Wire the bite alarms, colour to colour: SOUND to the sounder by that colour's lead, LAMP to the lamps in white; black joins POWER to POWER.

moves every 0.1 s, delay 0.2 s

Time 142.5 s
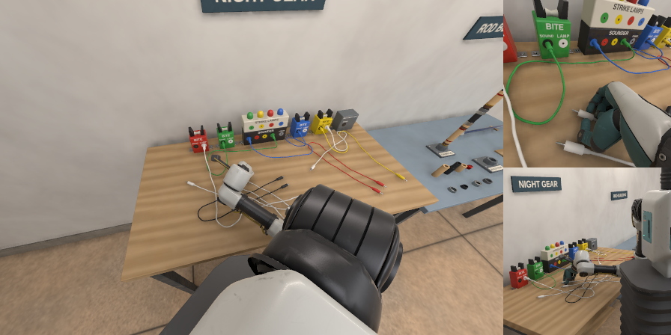C550 R484654367466592519551500586003t518533606i518559608m507543574r490540566l478539560e545626281 E449549

Rt500503498i501497498r500500499l501500499
Rt501507496i501493496m500500497r500500497l501500497
Rt501510495i502490494
Rt501505498i501494497m500500497r500500497l501500497
Rt500504499i500496499m500500497r500500497l501501497
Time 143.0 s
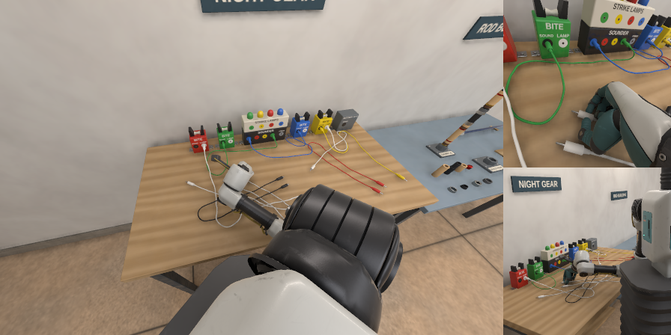C550 R484654367466592519551500586000t518535605i519557607m507543572r490540564l479539558e545626281 E449549

Rm500500497
Rm500500497r500500497l500500498
Ri501495498m500500497l500500498
R499498500m500500497r500501497l500500498
R499490502500501499500m500500497l500501498
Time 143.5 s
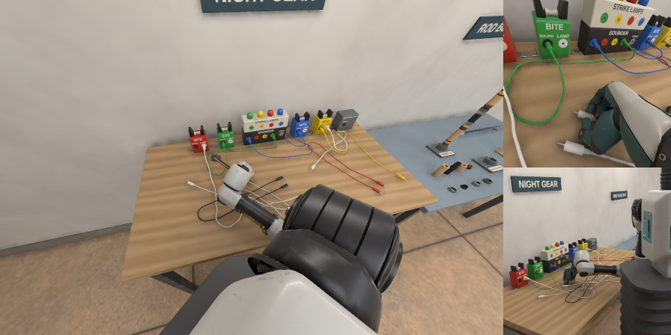C550 R484654367466592519551500586000t518535606i518557608m507543567r490540560l479539554e545626281 E449549

R498479505500504500500m500501498
R497469513498512502500
R496466521496521504500t501504498m500501499r500501499l500501499
R495473527494528506500t501505498i501495497m500501499
R495484529493532507500t501504498r500501499l500501499
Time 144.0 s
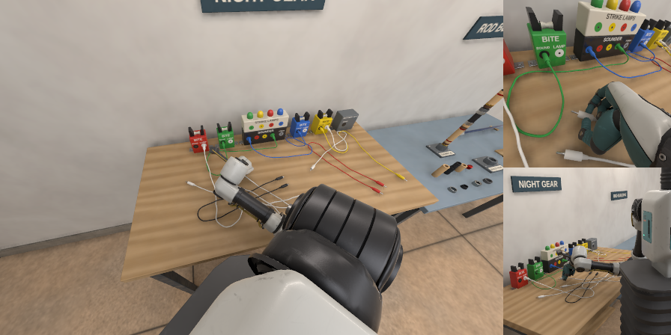C550 R483646370467592521559503581001t517535606i519557608m507544564r490541557l478540552e542626285 E449549

R494492531494534507500r500502499
R493495533495533507500
R492500535496529507500
R493505536497524506500
R494508531499515503500t501505498
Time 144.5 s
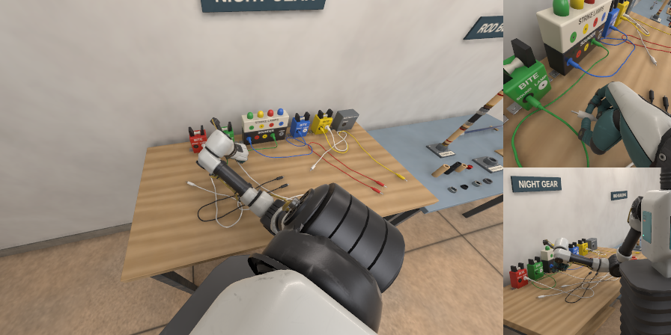C550 R481641385469590529590518540002t518534606i519556608m507545563r490543556l478542551e523621301 E449549

R496508522500507501500t501506497i501494496
R497504511t501507497i501493496
R499500503t501508496i502492495
R500498499t501505498i501495497
Rt501504499i501496498
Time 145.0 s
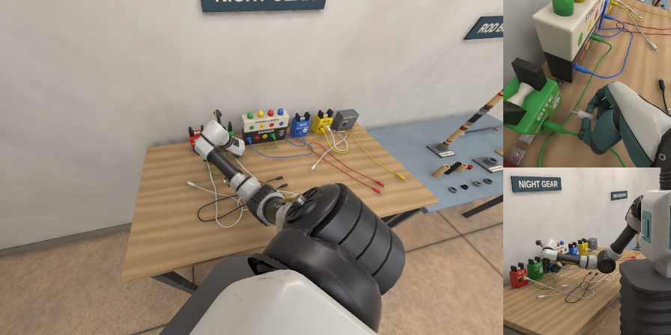C550 R479644397471590533595522523001t518535606i519556607m507545563r490543556l478542550e512615309 E449549

hold
hold
hold
R501497498
hold
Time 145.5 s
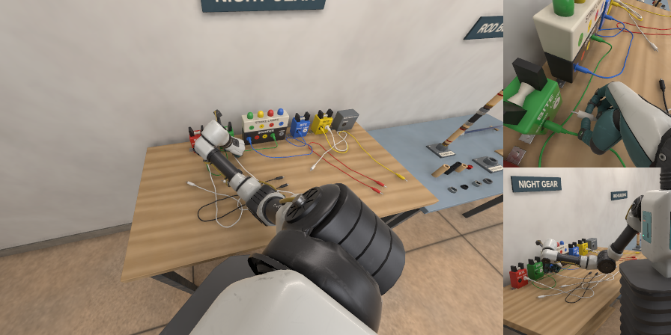C550 R479644397471590533595522523002t518534606i519557608m507545563r490543556l478542550e512615310 E449549

hold
hold
R499498504500503500500
R498498510500506500500
R497498515500506500500
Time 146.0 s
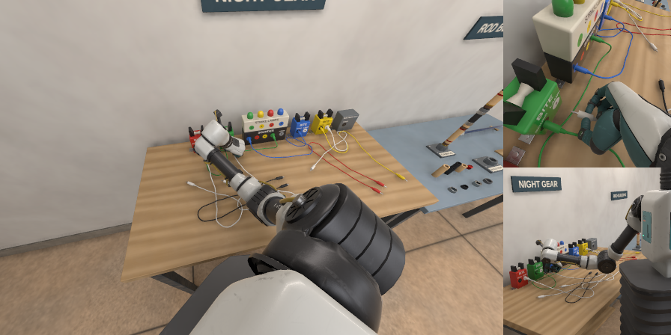C550 R479644397471590533595522523002t518534606i519557608m507545563r490543556l478542550e512615310 E449549

R497498515
R497498512
R498498509
R499498506
R499497505
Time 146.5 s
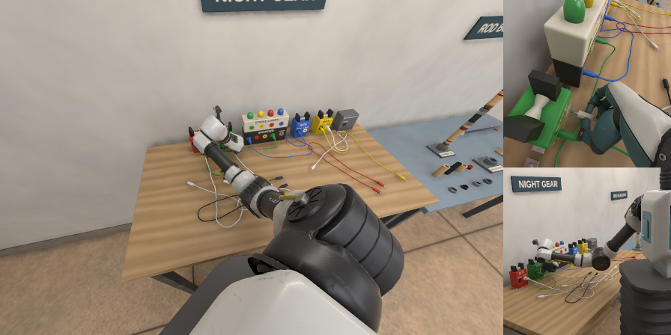C550 R478644404473590534596522517002t518534606i519557608m507545563r490543556l478542550e507611314 E449549

R499498502
hold
Rt501505497i500495497
Rt501506497i500494497
Rt502507496i501493496
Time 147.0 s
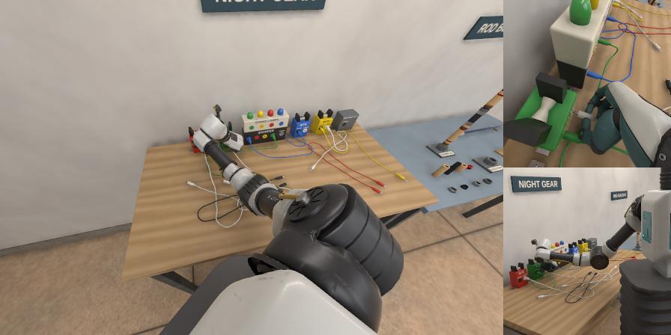C550 R478644406473590535596522517002t518534606i519557608m507545563r490543556l478542550e505609315 E449549

R500498500500501500500t502509496i502492495
R500498501500502500500t502511495i502489494
R499498502500503500500t502514493i502487492
R498498504500504500500t503516491i503485491
R497498505499505500500t503518490i503483489
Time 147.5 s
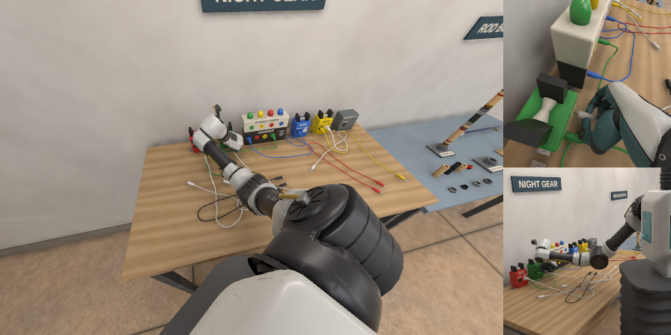C550 R477644406474590535596522516001t517535606i519556607m507545563r490543556l478542550e505609316 E449549

R496497506499506500500t504520488i503481487
R496497507499505500500t505522486i504480485
R497497509
R498498508500501500500
R498498506
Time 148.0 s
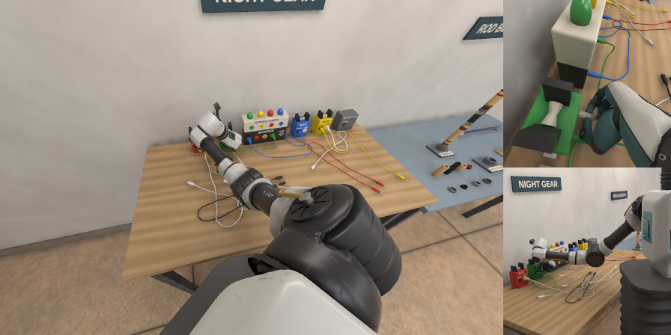C550 R476644409477591535597522508000t516536605i519556607m507545563r490543556l478542550e500605318 E449549

R498498505
hold
hold
R499498502t505517490i504484489
R500498499t502506497i501494497
R500498498t500499500i500501500
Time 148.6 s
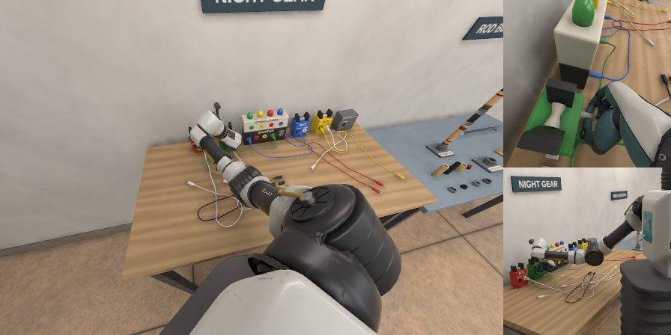C550 R476644410477591535597522508000t516536605i519556607m507545563r490543556l478542550e499603320 E449549

R501498498t500497500i500503500
R503494495500499501500t500495500i500504500
R508490491500497501500t501492501i499508500m500499505r500498504l500499503
R516486484499489502500t501494501m500499506r500499504
R521485479498479502500t501498501i499504500m500500506r500498507l501498506
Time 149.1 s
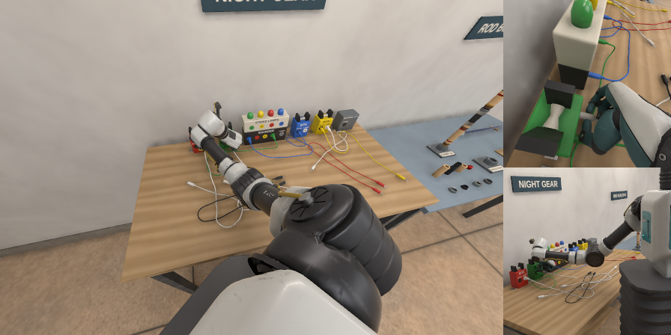C550 R477643408476590535597523508007t516531606i518560608m507545563r490543556l478542551e501605318 E449549

R521487480496470501500t501501500m500500506r500499504l501499503
R517490484495465499500m500499505r499500503
R512493488495462498500r500500502l500500502
R509494490495462497500r500500502l500500503
R506495490494462496500r500500502l500500502
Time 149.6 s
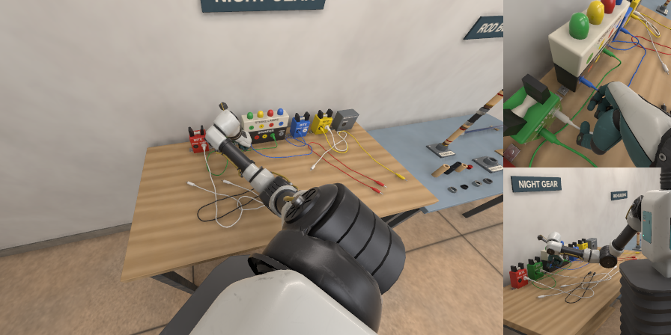C550 R485638400464591518586525545012t517528606i517566608m507543573r490541563l479540556e522612315 E449549

R505495490494463495500m499500501r500500502l500500502
R504496489494462496500
R503497489494463496500
R503497488494462496500
R503498487494463497500
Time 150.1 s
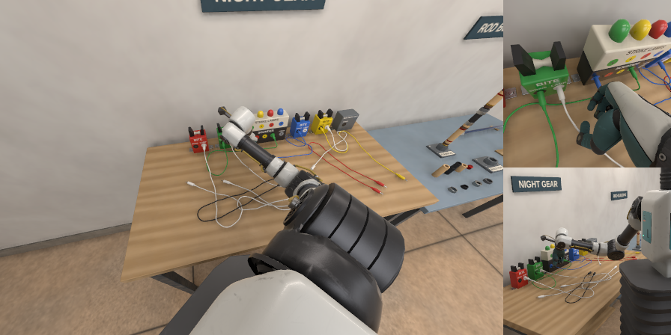C550 R488637394469594487545527585011t517528606i517566608m506543574r490541566l478539560e541607318 E449549

R504498486494463498500
R504499484494463498500
R505498483494462499500
R506499483494462500500
R507499483495462501500
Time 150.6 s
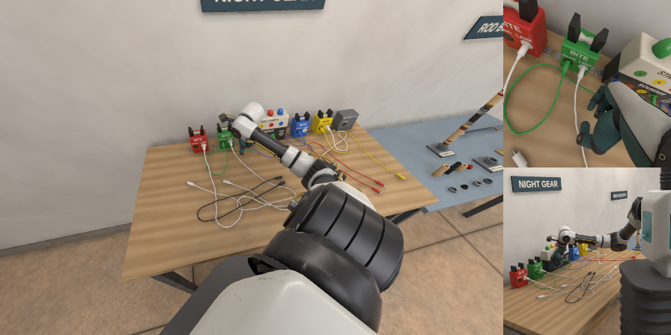C550 R490637386489593464490535593011t517528606i517566608m506543574r490541566l478539560e553598322 E449549

R508499482495462502500t500499500i500501500
R509499481495463503500
R510499480494463505500
R511500479495463506500
R512499479495463507500
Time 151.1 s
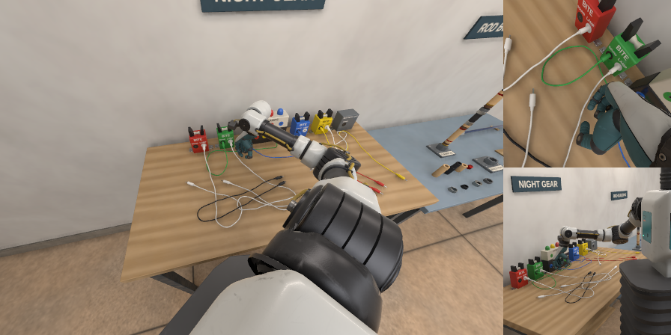C550 R495637378513589456437541566012t517528606i517567608m506543574r490541566l478539560e560590325 E449549

R513499479495463508500
R514499479495463509500
R515499478495463510500
R515499478496464510500
R517499477495464511500
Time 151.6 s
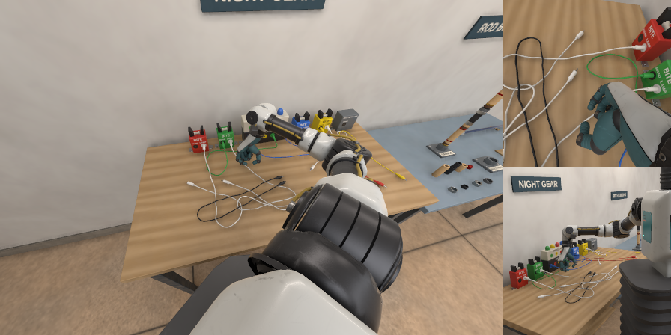C550 R502638369527588461407534514013t517528606i517567608m506543574r490541566l478539560e564583326 E449549

R518499477495464512500
R520498477494464513500
R521498477494464513500
R521498478494467511500
R521499479494470509500
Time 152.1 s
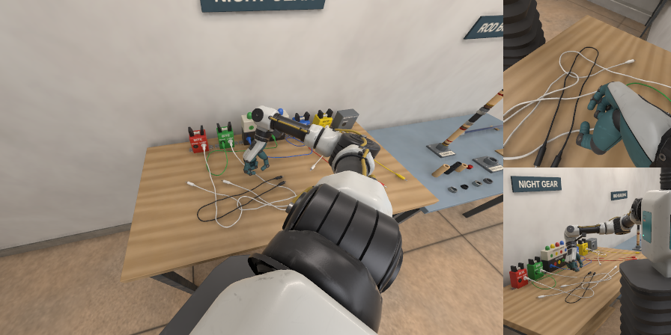C550 R510638358530591471412515456013t517528606i517567608m506543574r490541566l478539560e567578327 E449549

R518500481494477506500
R514501483495485503500
R508500490497493501500
hold
hold
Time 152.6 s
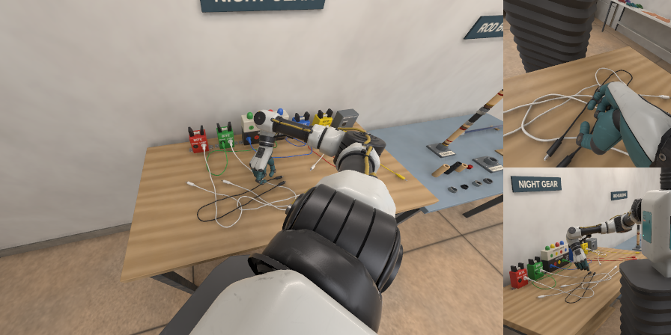C550 R519639350529592475434500425013t517528606i517567608m506543574r490541566l478539560e569576326 E449549

hold
R500498499
hold
B499499501
B496497505
B492494510
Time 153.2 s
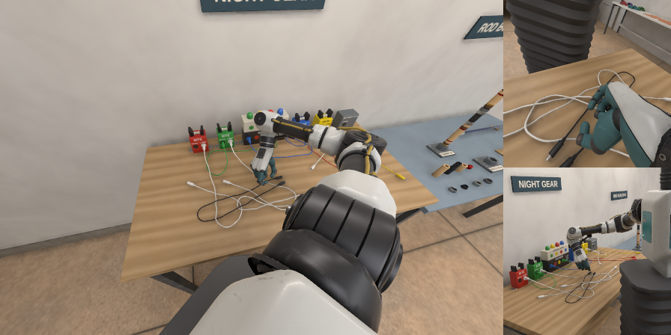C550 R519639350530592474435500424013t517528606i517567608m506543574r490541566l478539560e570575326 E449549

B488491515
B484487520
B481484525
B477480531
B474478534
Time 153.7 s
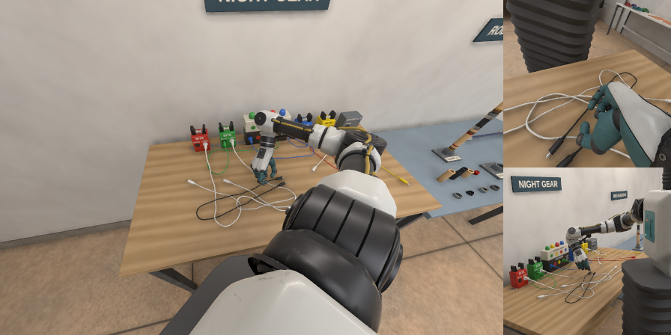C550 R520639350530592474435500424013t517528606i517567608m506543574r490541566l478539560e570575326 E449549

B471476538
B469474540
B467472543
B466470546
B465470547
